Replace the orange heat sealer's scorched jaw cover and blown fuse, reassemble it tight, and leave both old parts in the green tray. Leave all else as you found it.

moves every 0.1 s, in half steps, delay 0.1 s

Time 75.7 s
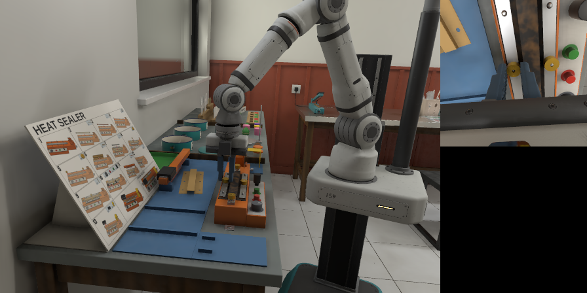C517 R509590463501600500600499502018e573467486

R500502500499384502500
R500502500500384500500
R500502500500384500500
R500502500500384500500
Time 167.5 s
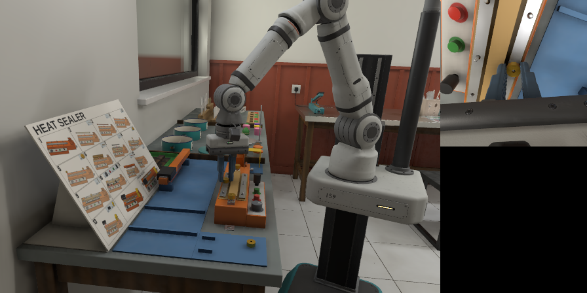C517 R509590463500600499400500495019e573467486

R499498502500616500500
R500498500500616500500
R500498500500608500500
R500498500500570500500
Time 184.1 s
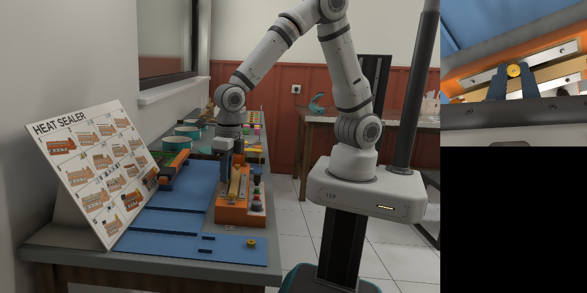C517 R509590463500600500555500584018e573467486

R500500500498610499500
R500500500500610500500
R500500500500610500500
R500500500498610499500
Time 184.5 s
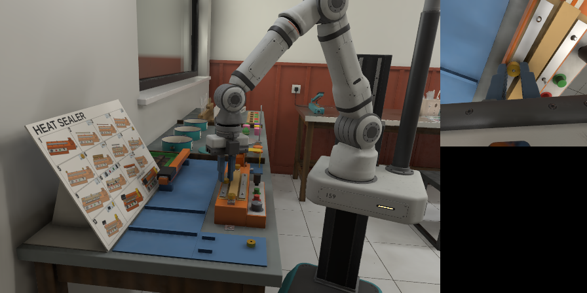C517 R509590463500600500598500520018e573467486

R500500500498610499500
R500500500498610499500
R500498500500610500500
R500498500498610499500
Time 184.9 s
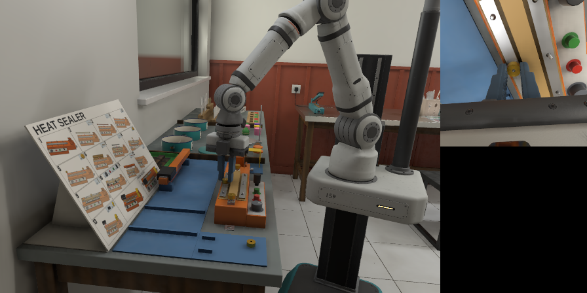C517 R509590463499600500583500444018e573467486

R498498499498610499500
R498498499498610499500
R498498499498610499500
R498498499498610499500
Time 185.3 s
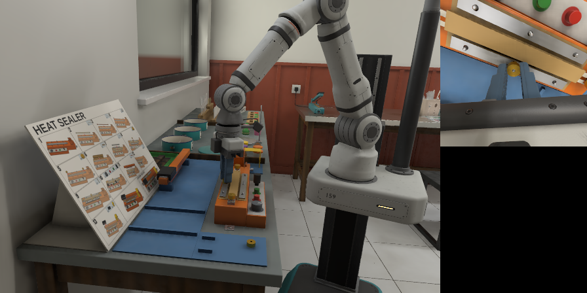C517 R509590463500600500519500402018e573467486

R498498499498610499500
R497498501498612499500
R499498502500612500500
R499498502500612500500
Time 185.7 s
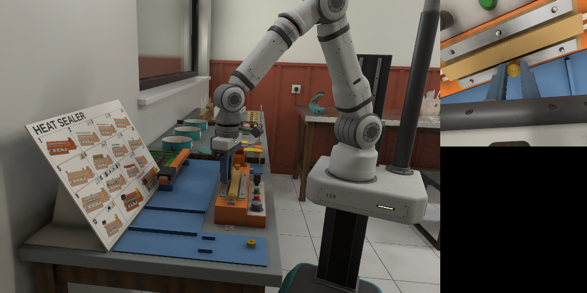C517 R509590463500600500444500417018e573467486

R499498502500612500500
R500498500500614500500
R500498500500614500500
R500500500499612502500
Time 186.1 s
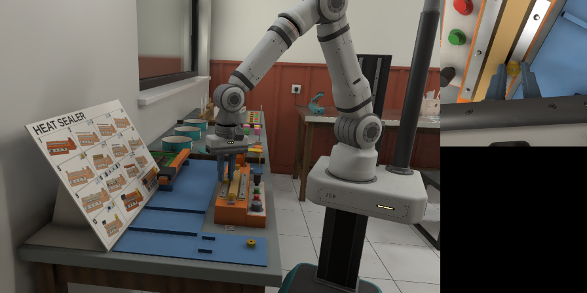C517 R509590463500600500402500483019e573467486

R500500500499612502500
R500500500500612500500
R500500500498606499500
R500500500500568500500
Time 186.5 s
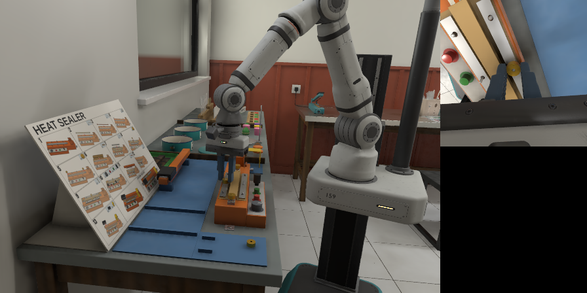C517 R509590463500600500418500557019e573467486

R500500500500528500500
R498500499500504500500
hold
R500500500500504500500
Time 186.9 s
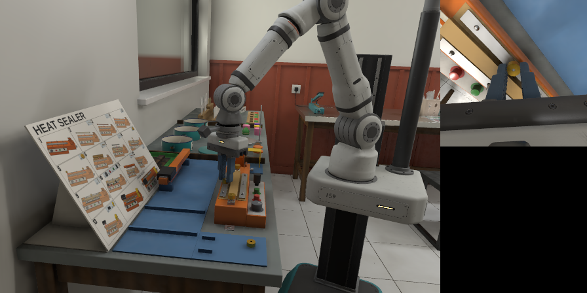C517 R509590463500600500425500567018e573467486

R500500500500528500500
R500500500500550500500
R500500500500542500500
hold
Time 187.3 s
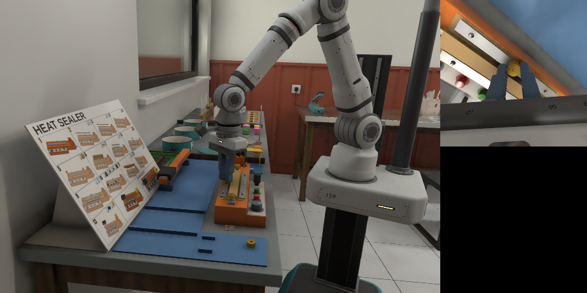C517 R509590463500600500443500582018e573467486

hold
hold
R500500500500502500510
hold
hold
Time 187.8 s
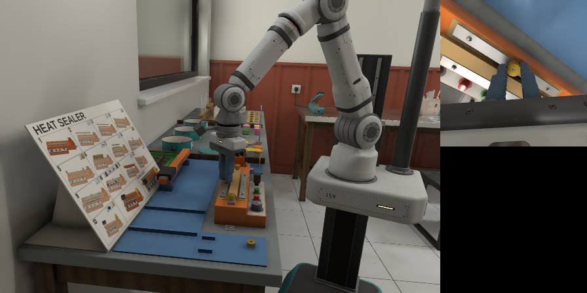C517 R509590463500600500444500583019e573467486

hold
hold
hold
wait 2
R501480498500496500500
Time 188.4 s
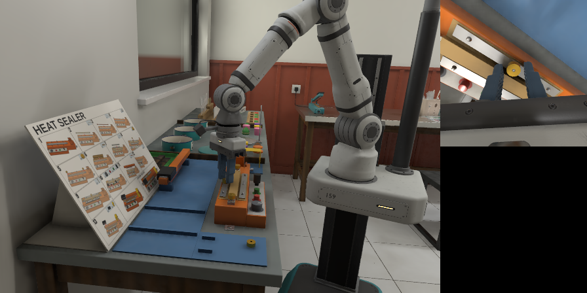C517 R509590463500600500445500583028e573467486

R501464494500490500503
R506468478499468502500
R510486462500444500500
R513498445500420500500
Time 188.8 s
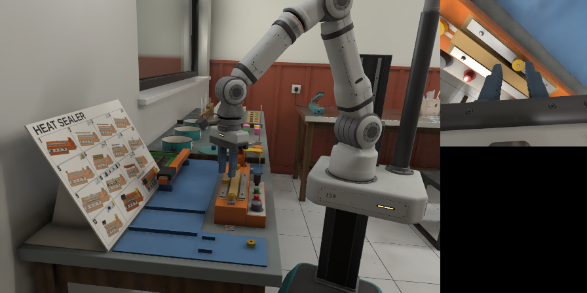C517 R510584458500600500428500569031e577466485

R515500437500406500500
R515502433500400500500
R516502431500398500500
R518502432500398500500
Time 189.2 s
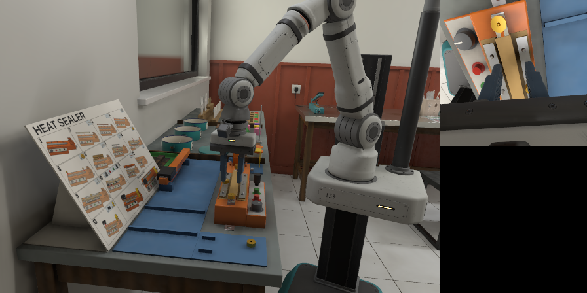C517 R513585445500600500400500506031e577467479

R518502432500398500500
R518504432500400500500
R516510431500400500500
R516518431500398500500
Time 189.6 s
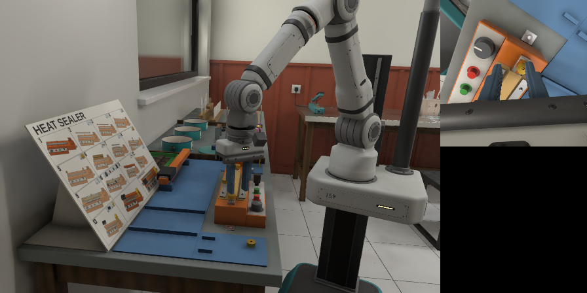C517 R516586430500600500422500437031e576469473

R517526434500398500500
R517532434498398499500
R517536434498398499500
R514536434500402500500
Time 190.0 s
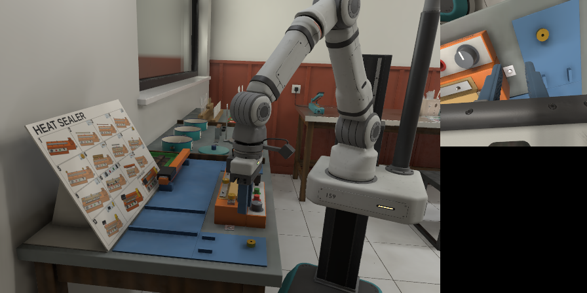C517 R520592416500600500485500401031e574474464

R516534440500410500500
R513526452499430502500
R509518468499454502500
R503510486500476500500
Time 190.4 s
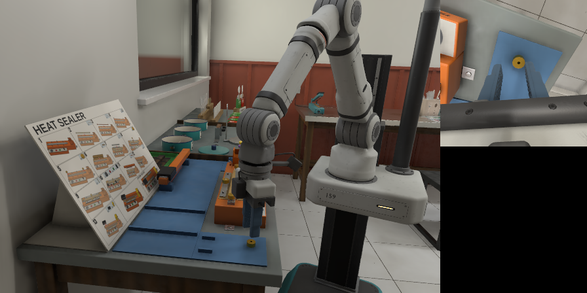C517 R522598406499600500536500407031e572479456

R500504496
hold
hold
R500512500
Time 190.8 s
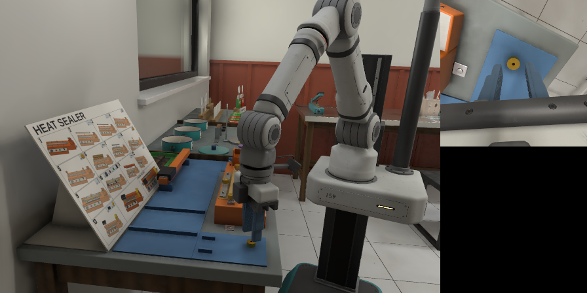C517 R522598405500600500539500408031e572479456

R500524500
R500524500
R500516500
hold
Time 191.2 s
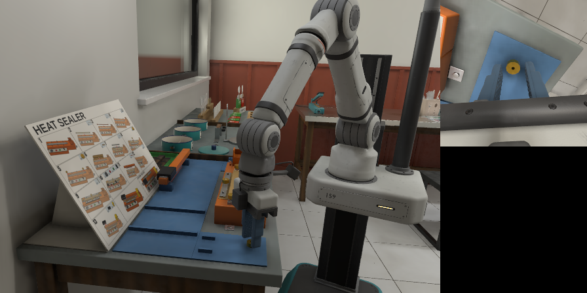C517 R522603405500600500539500408031e571481454

hold
R500500500500500500469
hold
hold
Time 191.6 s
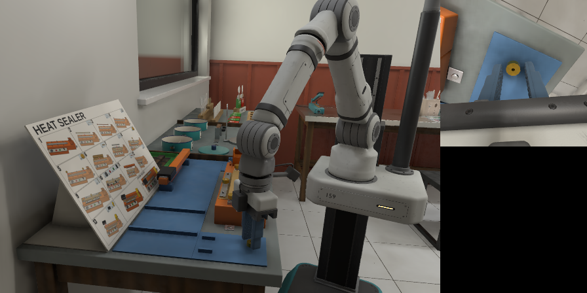C517 R522603405500600500539500408022e570481454

hold
hold
hold
R501480507500492500500
R501460514500480500500
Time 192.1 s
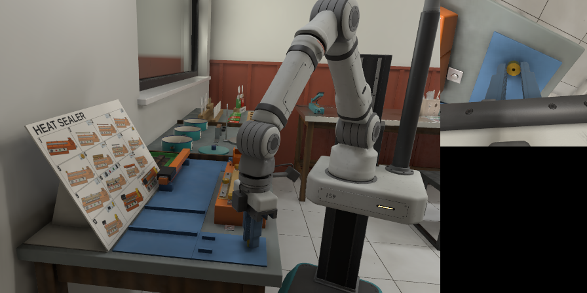C517 R522603405500600500539500408019e571481454

R500454532500454500500
R499462550500426500500
R497464563500408500500
R498462568500400500500
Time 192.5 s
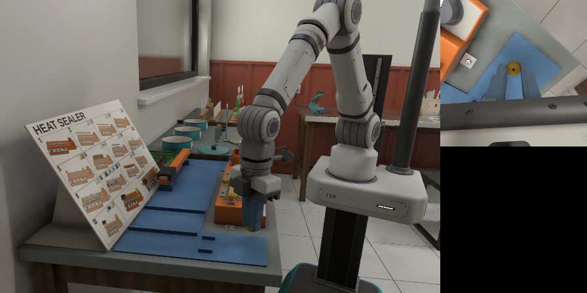C517 R522594413500600500572500431019e575474463

R500464569502398501500
R500468569502396501500
R498474568502396501500
R498480568502396501500
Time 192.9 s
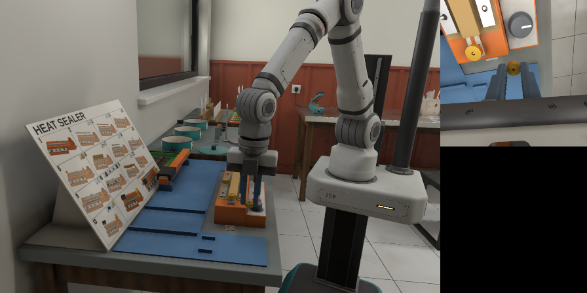C517 R522587427500600500600500497019e579468473

R498486568502396501500
R498490568500396500500
R498494568500396500500
R498494568502396501500
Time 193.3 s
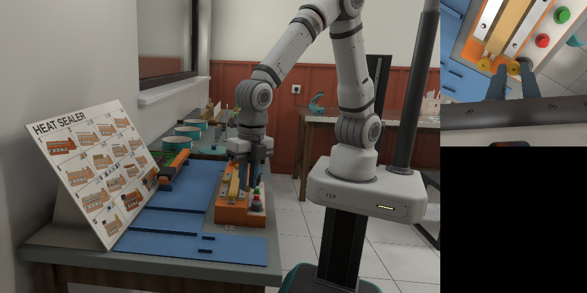C517 R522584441500600499575501566019e582465480

R500494569502394501500
R499496566502396501500
R498498561502408501500
R497498549502424501500
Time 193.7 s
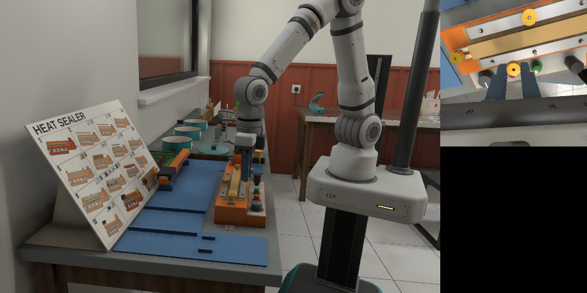C517 R522584455500600500511500599019e585463487

R500506532500452500500
R501514514500476500500
hold
R500506500
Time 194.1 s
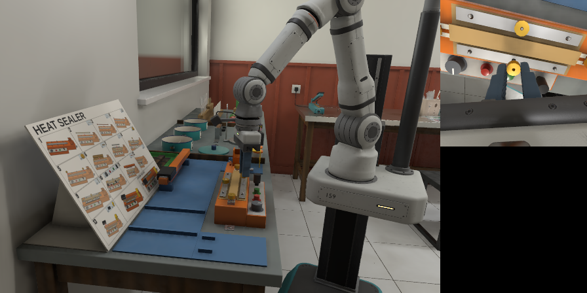C517 R522585461500600500480500598019e584463488

hold
R500500500
R500500500
R500506500
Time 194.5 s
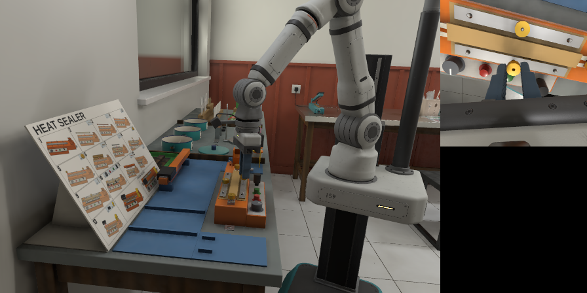C517 R522586461500600500480500598019e584463488

R500512500
R502516501
R502518501
hold
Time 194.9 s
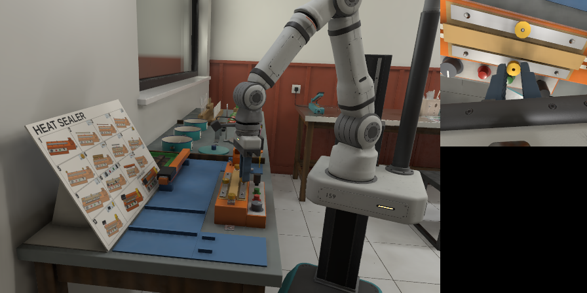C517 R522589461500600500480500598019e582463487

hold
hold
R500502500500546500500
R500502500500592500500
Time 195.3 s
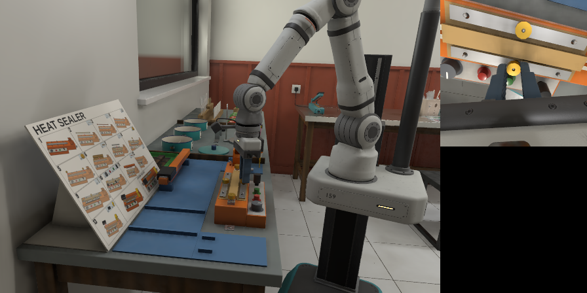C517 R522589461500600500492500600019e582463487

R499502502500614500500
R499502502498616499500
R499502502498616499500
R499502502500616500500
